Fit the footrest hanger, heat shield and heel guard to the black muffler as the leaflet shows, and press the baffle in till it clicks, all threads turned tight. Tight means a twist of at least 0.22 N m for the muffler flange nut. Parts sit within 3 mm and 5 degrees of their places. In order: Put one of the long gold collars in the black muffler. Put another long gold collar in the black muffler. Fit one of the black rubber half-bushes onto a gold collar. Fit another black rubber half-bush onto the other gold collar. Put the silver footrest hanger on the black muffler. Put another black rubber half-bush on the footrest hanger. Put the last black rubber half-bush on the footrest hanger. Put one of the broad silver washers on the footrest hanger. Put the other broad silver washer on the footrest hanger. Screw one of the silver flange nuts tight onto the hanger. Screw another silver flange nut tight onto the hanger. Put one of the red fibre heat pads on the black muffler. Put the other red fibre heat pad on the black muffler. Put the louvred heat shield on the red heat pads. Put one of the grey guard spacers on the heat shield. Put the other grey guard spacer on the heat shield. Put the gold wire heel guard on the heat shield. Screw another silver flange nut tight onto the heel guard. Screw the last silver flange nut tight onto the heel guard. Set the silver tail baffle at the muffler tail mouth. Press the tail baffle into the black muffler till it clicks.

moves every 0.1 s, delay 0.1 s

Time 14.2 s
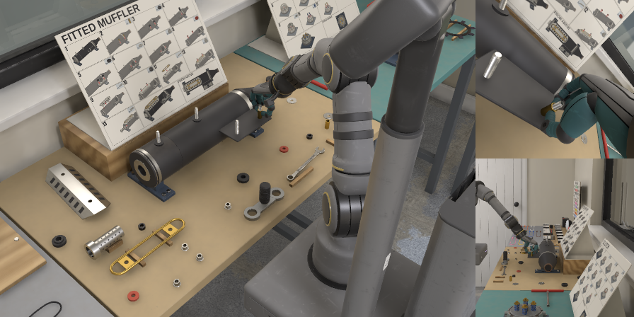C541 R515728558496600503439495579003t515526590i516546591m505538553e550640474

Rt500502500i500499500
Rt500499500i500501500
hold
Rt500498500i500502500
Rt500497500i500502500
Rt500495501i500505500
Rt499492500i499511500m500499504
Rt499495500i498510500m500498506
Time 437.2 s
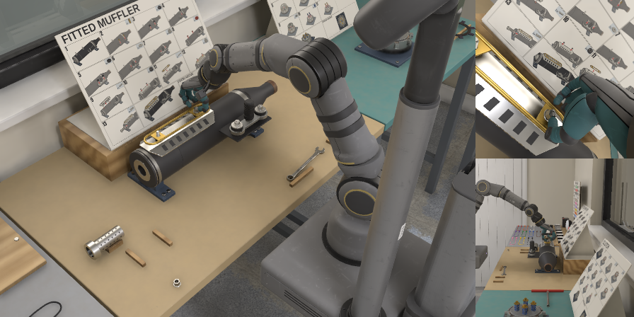C541 R472717545500600500427500568011t509522592i515554591m505537562e534640472

R511501493t506503498
R514499503t501501499
R513499509t499500500
R514500510
R516501510i500498500
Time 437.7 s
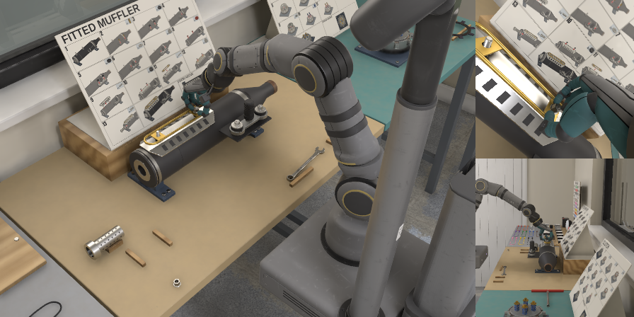C541 R475717543500600500426500568009t516525590i515556592m505537562e537638470

R515500509t499500500
R501500504i500496499
R486500500
R484500498
Ri500501500
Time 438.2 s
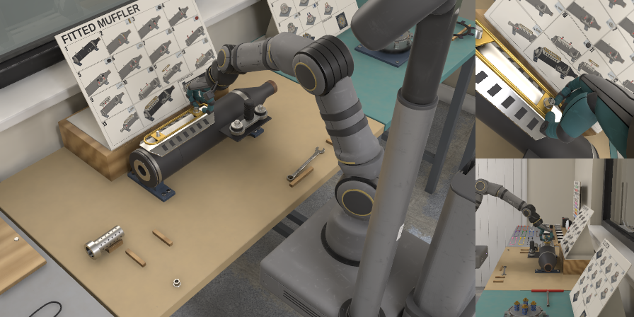C541 R476717545500600500426500568007t515525590i515553591m505536562e538638471

hold
R500500500
hold
hold
Ri500499500
hold
R499500500
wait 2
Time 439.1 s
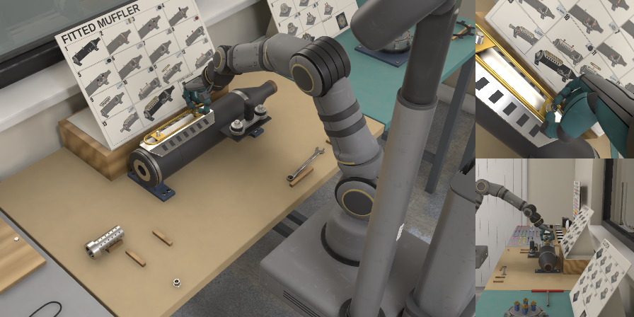C541 R474717545500600500427500568007t515525590i515554591m505536562e537638471

hold
R503500509
R505500516
R502500511
R496500501i500501500
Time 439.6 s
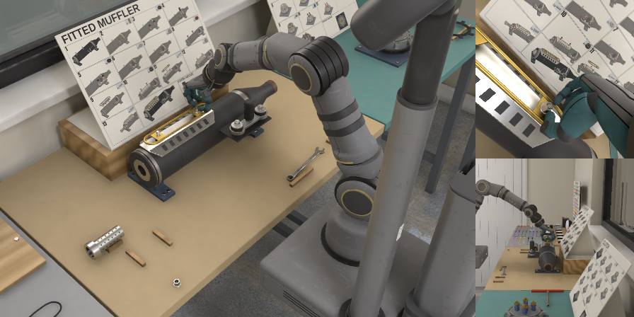C541 R475717548500600500427500568007t515525590i515553591m505536562e536639473

R490499493i500501501
R487499491
R484500489
R484500488t506500500
R492501484
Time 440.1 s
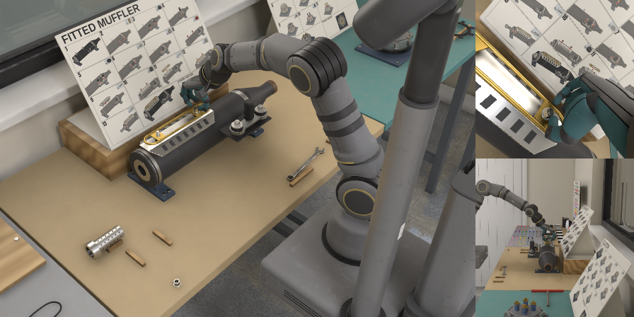C541 R473717547500600500427500568009t506524591i515554592m505537562e535640472

R500502481t513502499i500499499
R507501489t512504498
R513500502t503502499
R514499509t499500500
R514500510t497499500
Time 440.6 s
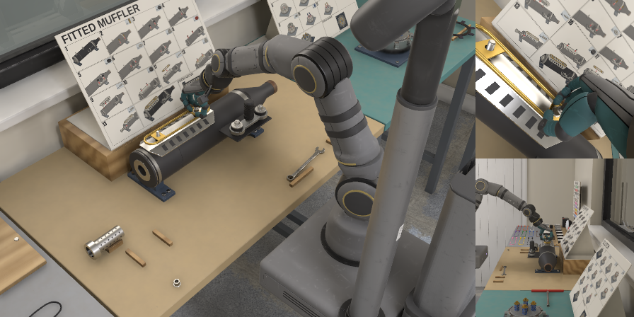C541 R474717543500600500426500568007t518526590i515554591m505537562e537638470

R516500510
R516500512
R504500514i500496499
R490500515
R485501509i500499500
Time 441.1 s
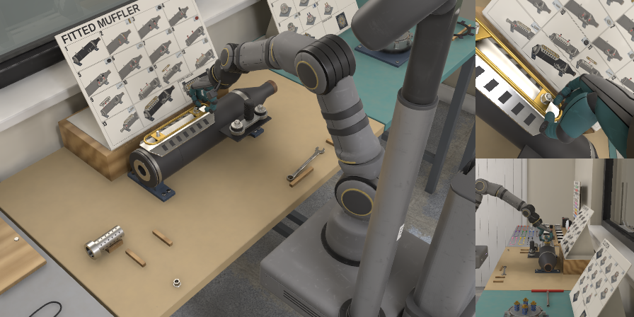C541 R478717547500600500427500568008t515525590i515554591m505536562e539638472

R486500499i500501500
R488499492
R488500490
R485500488
R485500486t505501500
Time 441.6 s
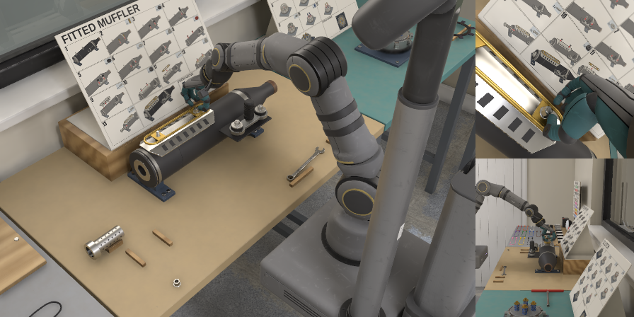C541 R473717548500600500427500568009t509524590i515554591m505537562e535640473

R492501483
R501501480
R506501487t513503499
R512500502t505502499
R514500509t501500500
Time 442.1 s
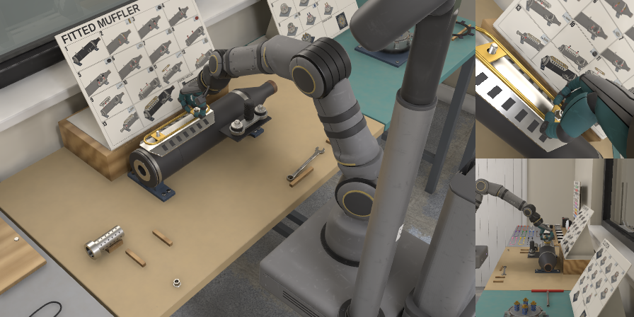C541 R473717542500600500426500568008t516525590i515554591m505537562e537638470

R514500510t499499500
R516500510t498499500i500499500
R515500511i500497500
R504500513t499500500i500495499
R490500515i500498499e486509508
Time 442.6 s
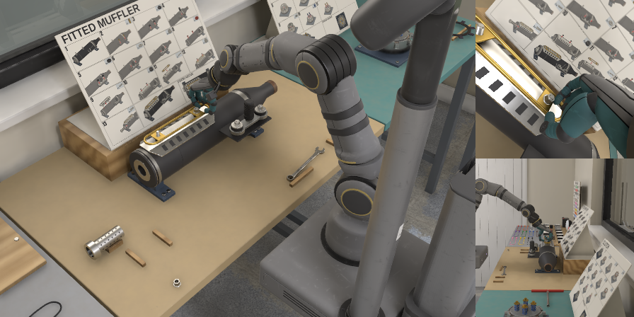C541 R479717546500600500426500568008t515525590i515554592m505537562e539637471

R484501509
R486500499i500501500
R488499492
R488500490
R486500489
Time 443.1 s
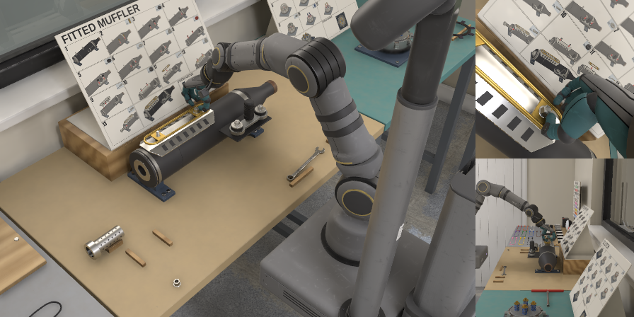C541 R473717548500600500427500568008t511524591i515554591m505537562e535640473

R485500487t505501500
R493501483
R501501480t513502499
R506501487t515503498
R512500502t504502499
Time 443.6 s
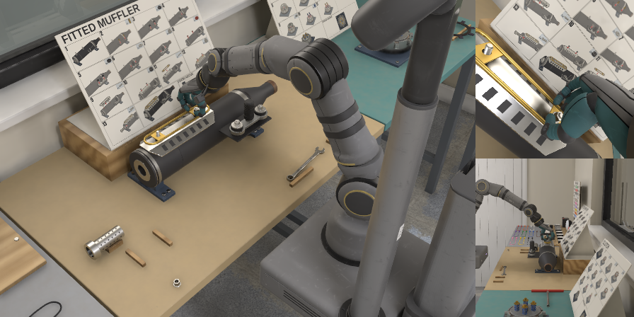C541 R471717542500600500426500568008t515525591i515554591m505537562e535639470

R514500510t499500500
R515500510t497500500
R516500509i500499500
R514500510
R502500513i500496499
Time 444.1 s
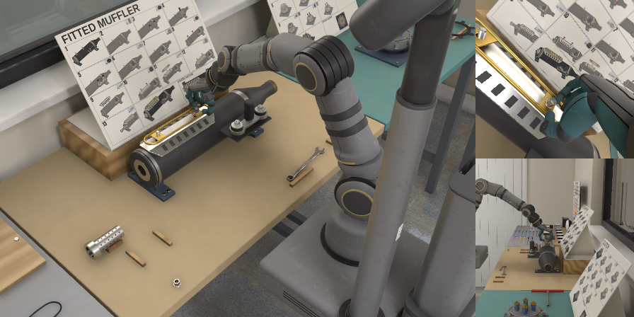C541 R478717545500600500426500568008t515525590i514556592m505537562e538637471

R490500515
R485501509i500499500
R486500499
R488500492i500501501
R488500490i500501500
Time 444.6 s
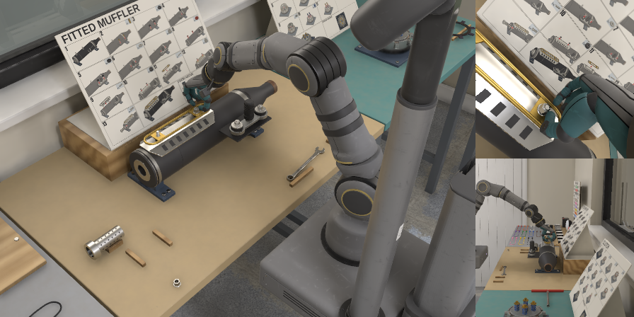C541 R474717548500600500427500568007t514525590i515553592m505537562e535640473

R486500488
R485500488
R495501491t508500500
R506501494t513500500
R508501495t515500500
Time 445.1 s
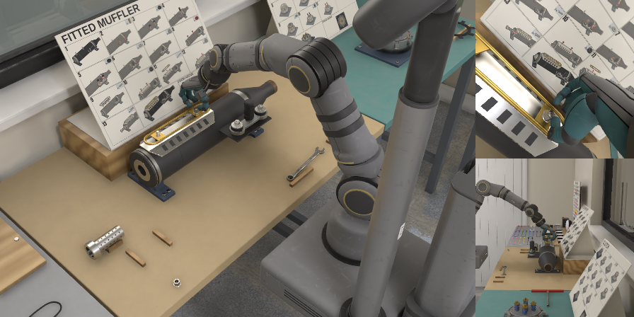C541 R472717547500600500427500568007t505525590i515554591m505537562e535640472

Rt514500500
R502500500t506501499
Rt498501500
Rt495500500
hold
